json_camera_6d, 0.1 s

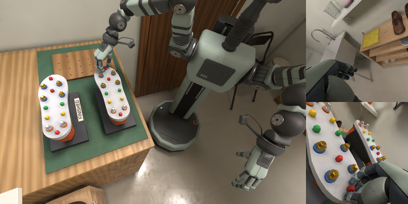R -221 -162 712, -15 52 84, -66 58 -47, 12, tips 13 28 105, 20 53 105, 5 51 105, -9 35 50. L 272 214 496, -15 51 84, 38 -76 53, 81, tips 13 10 103, 18 -89 104, 3 -89 105, -11 -90 102. Base. Camera 737, 15 -52 -84
{"right": {"position": [-0.221, -0.162, 0.712], "rotation": [0.733, 0.629, -0.260, -0.664, 0.579, -0.473], "gripper": 0.012, "thumb": [0.013, 0.028, 0.105], "index": [0.020, 0.053, 0.105], "middle": [0.005, 0.051, 0.105], "ring": [-0.009, 0.035, 0.050]}, "left": {"position": [0.272, 0.214, 0.496], "rotation": [-0.913, -0.400, 0.083, 0.381, -0.758, 0.530], "gripper": 0.081, "thumb": [0.013, 0.010, 0.103], "index": [0.018, -0.089, 0.104], "middle": [0.003, -0.089, 0.105], "ring": [-0.011, -0.090, 0.102]}, "base": [0.000, 0.000, 0.000]}

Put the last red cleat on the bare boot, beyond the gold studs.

{"right": {"position": [-0.220, -0.162, 0.710], "rotation": [0.733, 0.629, -0.260, -0.664, 0.579, -0.473], "gripper": 0.025, "thumb": [0.013, 0.021, 0.105], "index": [0.020, 0.058, 0.105], "middle": [0.005, 0.058, 0.105], "ring": [-0.009, 0.034, 0.053]}, "left": {"position": [0.272, 0.214, 0.496], "rotation": [-0.912, -0.401, 0.083, 0.381, -0.757, 0.530], "gripper": 0.081, "thumb": [0.013, 0.010, 0.103], "index": [0.018, -0.089, 0.104], "middle": [0.003, -0.089, 0.105], "ring": [-0.011, -0.090, 0.102]}, "base": [0.000, 0.000, 0.000]}
